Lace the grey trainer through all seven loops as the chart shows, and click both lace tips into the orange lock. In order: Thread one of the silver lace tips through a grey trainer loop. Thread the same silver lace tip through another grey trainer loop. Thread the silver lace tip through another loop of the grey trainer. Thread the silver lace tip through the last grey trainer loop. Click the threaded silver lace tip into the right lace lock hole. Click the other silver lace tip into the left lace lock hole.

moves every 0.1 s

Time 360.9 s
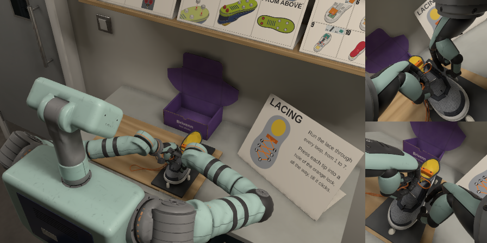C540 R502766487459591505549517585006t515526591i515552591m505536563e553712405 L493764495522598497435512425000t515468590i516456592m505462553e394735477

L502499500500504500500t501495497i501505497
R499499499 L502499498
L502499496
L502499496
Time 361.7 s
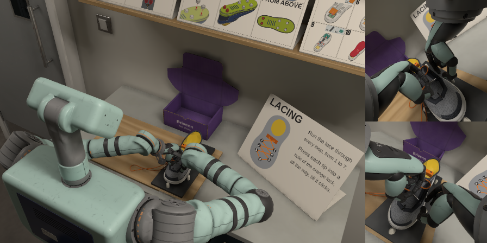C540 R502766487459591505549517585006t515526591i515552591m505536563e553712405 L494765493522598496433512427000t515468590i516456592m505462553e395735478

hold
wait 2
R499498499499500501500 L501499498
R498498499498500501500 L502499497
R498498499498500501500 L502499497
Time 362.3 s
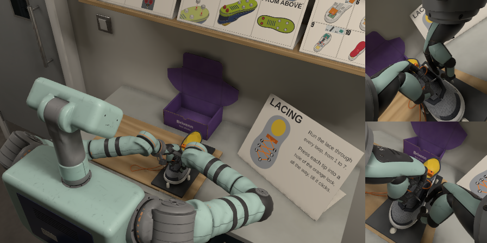C540 R502766487458591504549519585006t515526591i515552591m505536563e552712405 L495765493522598496433512427000t515468590i516456592m505462553e396735477

R498498500498500501500 L502499496
L502499496
R499499499499500501500 L502499496
L501499496500497500500
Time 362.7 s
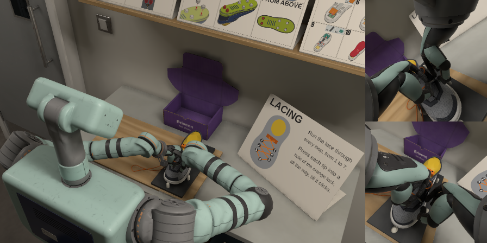C540 R501766487457590501549522584006t515526591i515552591m505536563e552712406 L496765492522598496433512426000t515468590i516456592m505462553e397735477

L500499496500493499500
L500498496501490499500
L501499496502488499500i501506497
L502499495501487499500t501493497i502507496
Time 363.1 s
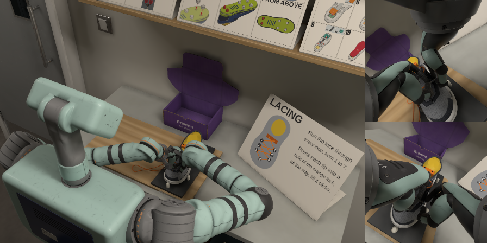C540 R501766487457590501549522584006t515526591i515552591m505536563e552712406 L497765490523597501446514417000t515468590i516456592m505462553e400739472

L502499495501486500500t500494497i501506497e513508487
L502499496501488500500t500494497
L503499495501492500500t501493496i499507495
L502499497501496500500t502494497i501506496
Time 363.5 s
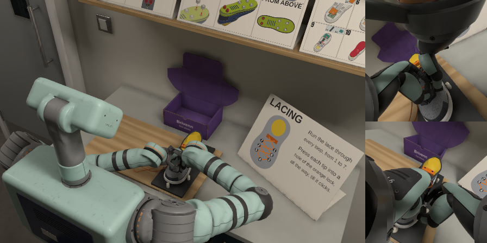C540 R501766487457590501549522584006t515526591i515552591m505536563e552712406 L498765489523597505460515410000t514468590i516456592m505462553e405742467

Lt502495497
Lt502494497
Rt500504500i500498501 Lt502493496i501508495
Rt500506500i501496501 Lt502491496i501509494
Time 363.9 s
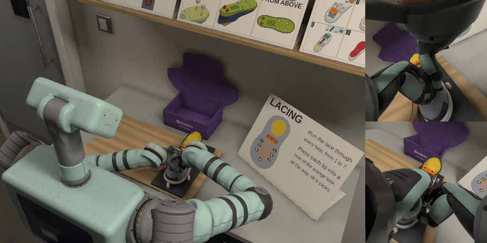C540 R501766487457590501549522584004t515528591i515552592m505536563e552712406 L498765489523597506460515409000t514468590i516456592m505462553e405743466

Ri501495500 Lt502490495i502510493
Ri501495500 Lt502489494i502511493
Rt500502500i500495500 L500498498500500500500i503511492
Rt500502500i500495500
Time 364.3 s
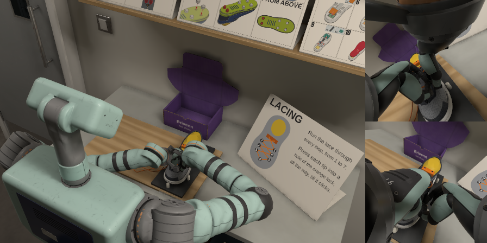C540 R501766487457590501549522584000t515532591i516546592m505536563e552712406 L498765489523597506460515409000t514468590i516456592m505462553e405743466

Rt500503500i499500500
Rt500504500
Rt500501498i500497498
Rt500502497i501494497m500500498
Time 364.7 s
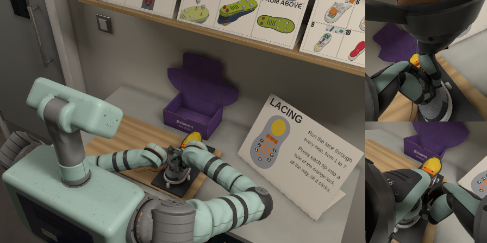C540 R501766487457590501549522584000t515534590i515546592m505536563e552712406 L498765489523597506461515409000t514468590i516456592m505462553e405743466

Rm500500497
Rt501502499i501495498
R499498499t501503499m500500497
Ri501495498
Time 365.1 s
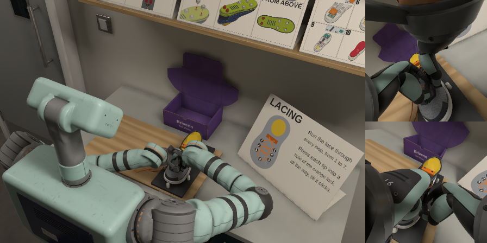C540 R501766487457590501549522584000t515533590i516545592m505536559e552712406 L498765489523597506460515409000t514468590i516456592m505462553e405743466

Rt501504498i501495497m500500497
Rt501505497i501494496 Lt502491495i502509494
Rm500500497 Lt501497498i501503498
Ri501494497 Lt500501500i500499500
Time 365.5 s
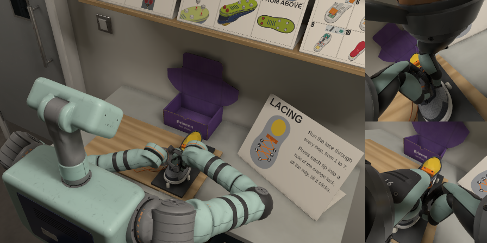C540 R501766487457590501549522584000t515533590i516545592m505536556e552712406 L498765489523597506461515409000t514468590i516456592m505462553e405743466

Rm500500498 Lt500502500
Rm500501498 Lt500503500i499498500
L500499499t500503500i499497500
Lt500505500i499495500
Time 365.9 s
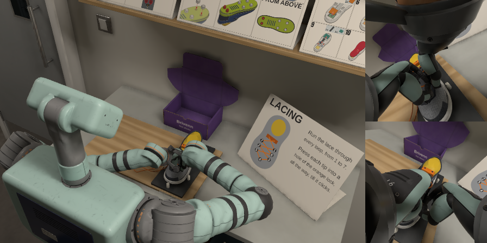C540 R501766487457590501549522584000t515533590i516544592m505537554e552712406 L498765489523597506460515409000t513470590i515453592m505462553e405743466

Lt500505500i499495500
Lt500503500
Lt501499501i500497500m500501502
L499498499i500499500m500500505
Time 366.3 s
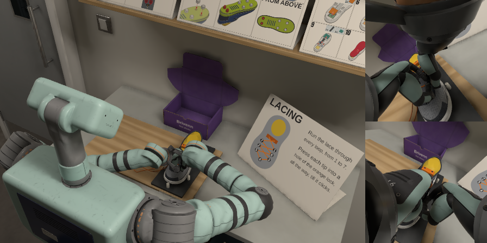C540 R501766487457590501549522584000t515533590i516544592m505537553e552712406 L498765489523597506460515409005t514473590i515448592m505463554e405743466

R502499497 L499496499501500499500m500500505
R506499496500500499500 L499494499502500499500i500501500m500500505
R508499495499500498500 L499492499504500498500
R509498494498500497500 L498491500504500498500
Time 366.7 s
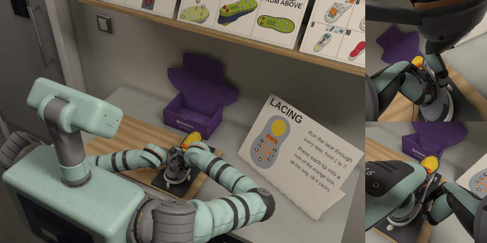C540 R504766485459591500549522584000t515533590i516544592m505537553e553711405 L498763489525596510461519410003t514472591i515449592m505463559e405743466

R505498496 L498491500504500498500m500500502
R501499498500500499500 L498492500503500498500
L499495500502500499500m500500502
hold
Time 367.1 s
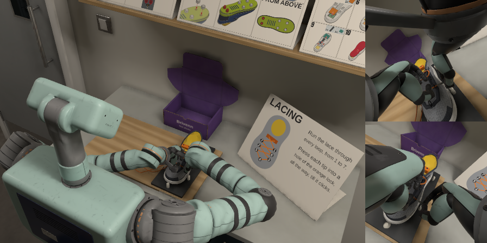C540 R505766485460592500549522584000t515533590i516544592m505537553e554710404 L498760490527595513461523411003t514472591i515449592m505463561e404743466

hold
Lm500500501
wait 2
R504497497499500497500
R509496494498500495500
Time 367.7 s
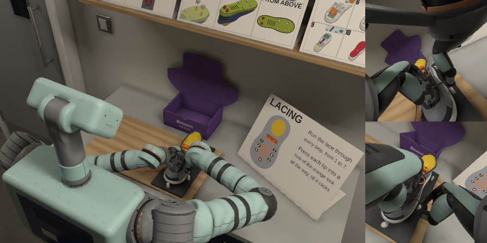C540 R507766484463593499550521584000t515533590i516544592m505537553e554710404 L498760489527595513461523411003t514472591i515449592m505464562e404743466

R510496493497500494500 L501497500499501498500
R511495494496500493500 L504495501498501495500
R513489499496499493500 L508492502497502492500
R513483505497499494500 L511490502495503490500
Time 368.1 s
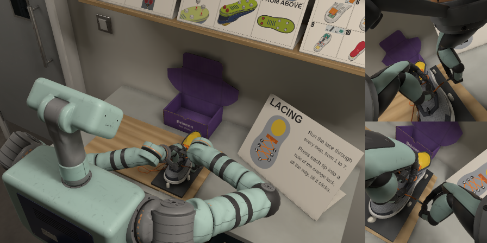C540 R512763482471595495551521583000t515533590i516544592m505537553e556706405 L500759490534594510461524411003t514472591i515449592m505464562e404742467

R514479510497499496500 L513490503494504488500e497493510
R513477512497498496500 L514489504494504486500e497492511
R510480510 L515488504495504486500
R507486507499499498500 L514489503495504487500
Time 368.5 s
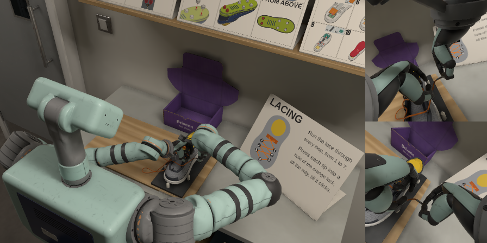C540 R519754487476597490551521584000t515533590i516544592m505537553e556699408 L509754492553584498460524411003t514472591i515449592m505464562e403739471

R503492503 L511491502495503489500
R500496500 L507492501497503492500
L503495501499502496500
hold
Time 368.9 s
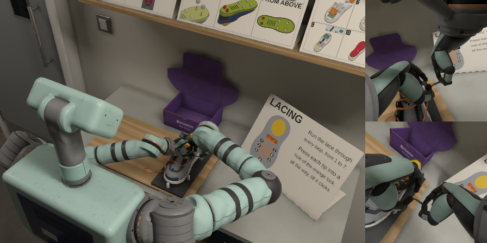C540 R519753488477597490551521584000t515533590i516544592m505537553e556698409 L512751493561579493459524412003t514472591i515449592m505464562e403738472

hold
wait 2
L502500497501499502500
L505501495502499504500
L507502495503499505500
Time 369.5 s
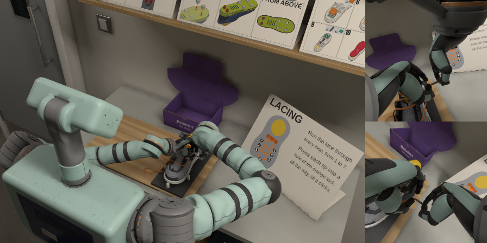C540 R519753488477597490551521584000t515533590i516544592m505537553e556698409 L513752492559581495459524412003t514472591i515449592m505464562e405738472

L507503495503498506500
L506502495503498506500
L504500496502499504500
L501499498
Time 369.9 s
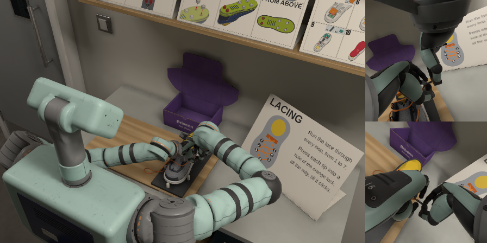C540 R519753488477597490551521584000t515533590i516544592m505537553e556698409 L516754490552585499459524412003t514472591i515449592m505464562e410738470

hold
hold
Lt500495500i501506500
hold
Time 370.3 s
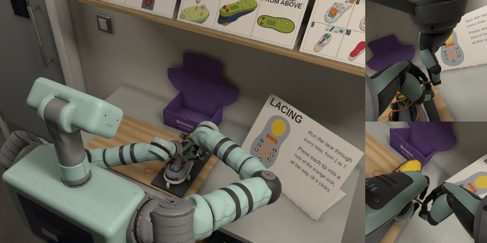C540 R519753488477597490551521584000t515533590i516544592m505537553e556698409 L516754490552585499459524412000t514470591i515452592m505463562e410738470

Li501506499
Lt500496500i500505499
Rt500503499i500497499 Lt500500498i500502498
Rt500500499i500499500 Lt501497497i501504497m500500498
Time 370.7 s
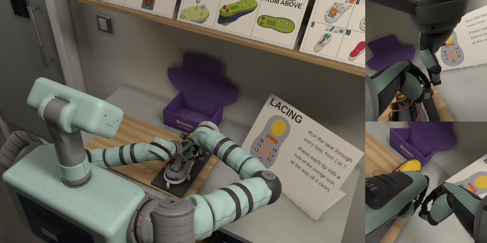C540 R519753488477597490551521584000t515532590i516544592m505537553e556698409 L516754490552585499459524412000t515467591i516455592m505463562e410738470

Rt500499500i500501500 Lm500500497
Rt500498500i500502500 Lt501495498i501505498
Rt500497500i500503500 Lm500500497
Rt500497500i499504500
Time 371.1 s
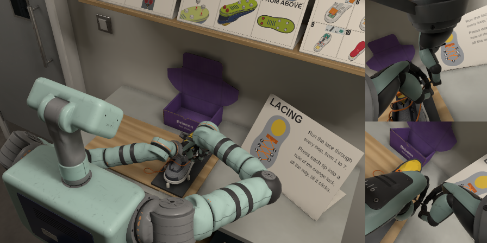C540 R519753488477597490551521584000t515531590i516546592m505537553e556698409 L516754490552585499459524412000t515468590i516456592m505463559e410738470

Ri499505500m500499503 Lm500500497
Rm500499506 Lt500495497
Rm500499506
Rm500500505 Lm500500498
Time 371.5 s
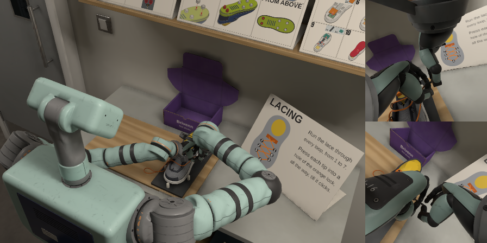C540 R519753488477597490551521584002t515529590i515551592m506536559e556698409 L516754490552585499459524412000t515468590i516456592m505463556e410738470

Rm500500502
Rm500500502
Lm500499498
hold
Rm500501501
R501497498 L499498499499501499500
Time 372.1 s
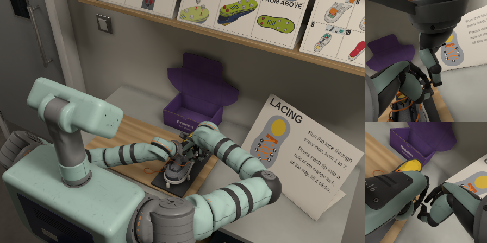C540 R519753488477597490551521584003t515528590i515551592m506536562e556698409 L516754490552585499459524412000t515468590i516456592m505462553e410738470

R504495496 L498496499498502496500
R508494494 L497494498496503493500
R511494493 L497494498495504491500
R513495493502499500500 L497493499494505490500e486498508
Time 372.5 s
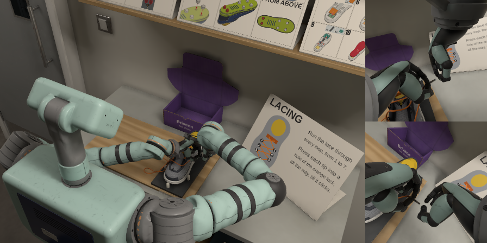C540 R523752486477597490551521584003t515528590i515551592m506537562e558696406 L516752489559580492458523412000t515467590i516456592m505462553e407739471

R516496494505499502500 L496493499493506489500e485497509
R519497496509499504500 L496493498493506489500e485498506
R520498497512499505500 L497492498493506488500i501505497e486499504
R519499496513499504500 L497492498492506487500e486499504
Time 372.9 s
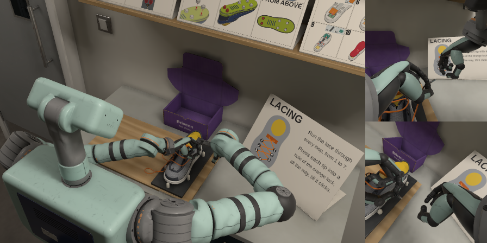C540 R532751485472596504548511587003t515528590i515551592m506537562e563698396 L515749488572565477453521414000t515467590i516456592m505462553e400738474

R516499496512499504500 L496492497492506487500t501494497i501506497
R510499498508499503500 L495492497493506488500t501493496i501507496
R504499499 L494492498493506488500t502492495i501508495
R500499500501500500500 L493492498492505488500t501490495i500509494
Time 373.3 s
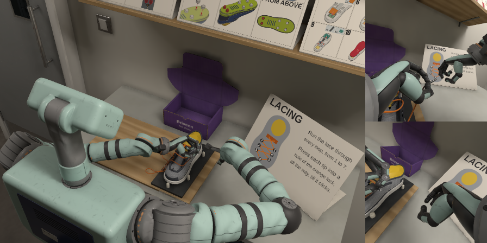C540 R536751484468594513547504588003t515528590i515551592m506537562e565700388 L513745487580548464450521416000t514468590i516456592m505462553e394737475

L493493498493505489500t502492495i500508494
L493493497494505490500t501495497i501505497m500500499
L492493497493504490500
L492493496493504489500
